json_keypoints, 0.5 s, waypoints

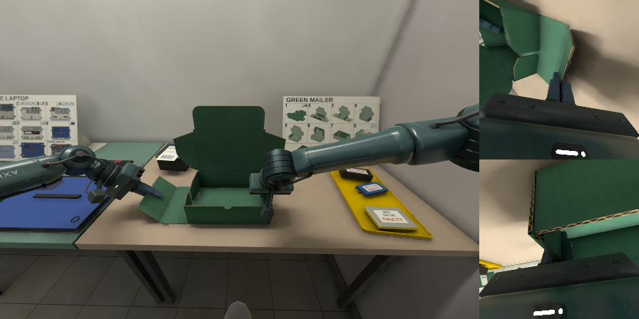R 496 -87 35, 51 -1 -86, 2 100 0, 9. L 486 260 40, 17 -66 -73, 1 74 -67, 2. Base. Camera 118 0 406, 84 -1 -53, -1 -100 0
{"right": {"points": [435.0, -85.8, 138.1, 495.6, -101.0, 34.7, 496.1, -72.3, 34.8]}, "left": {"points": [465.8, 338.9, 128.1, 486.3, 268.2, 32.7, 486.1, 251.6, 47.5]}, "base": [0.0, 0.0, 0.000]}

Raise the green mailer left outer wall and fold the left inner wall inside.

{"right": {"points": [435.8, -85.8, 133.8, 495.7, -99.0, 29.8, 496.1, -72.6, 30.1]}, "left": {"points": [465.4, 300.8, 173.9, 485.6, 251.4, 66.0, 485.2, 234.0, 75.8]}}
